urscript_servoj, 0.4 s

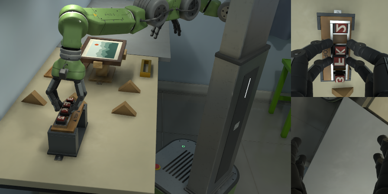R joints -17 -43 72 80 55 -141 2, 364 -110 97, 0 -1 -100, 34 94 -1, 126, tips 18 -74 147, 18 74 147, -18 74 147, -18 -74 147. L joints 86 -1 80 19 27 -104 165, 93 726 130, -8 21 -97, 78 62 7, 23, tips 18 20 147, 18 -19 147, -18 -20 146, -18 20 147. Torso joints 747. Base. Camera -592 1201 672, 54 -67 -52, -74 -66 9
servoj([-0.2987, -0.7561, 1.2615, 1.4027, 0.9521, -2.4623, 0.0271]) # right
rq_move(0) # right
set_thumb([0.018, -0.074, 0.147]) # right
set_index([0.018, 0.074, 0.147]) # right
set_middle([-0.018, 0.074, 0.147]) # right
set_ring([-0.018, -0.074, 0.147]) # right
servoj([1.5023, -0.0213, 1.4015, 0.3330, 0.4744, -1.8187, 2.8884]) # left
rq_move(208) # left
set_thumb([0.018, 0.020, 0.147]) # left
set_index([0.018, -0.019, 0.147]) # left
set_middle([-0.018, -0.020, 0.146]) # left
set_ring([-0.018, 0.020, 0.147]) # left
set_torso([0.747])
set_base([0.000, 0.000, 0.0000])

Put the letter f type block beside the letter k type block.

servoj([-0.2998, -0.7560, 1.2619, 1.4021, 0.9520, -2.4626, 0.0283]) # right
servoj([1.4298, -0.0601, 1.3934, 0.3732, 0.3117, -1.7862, 2.9228]) # left
rq_move(209) # left
set_thumb([0.018, 0.019, 0.147]) # left
set_index([0.018, -0.020, 0.147]) # left
set_middle([-0.018, -0.012, 0.144]) # left
set_ring([-0.018, 0.011, 0.144]) # left
set_base([0.000, 0.000, -0.0001])
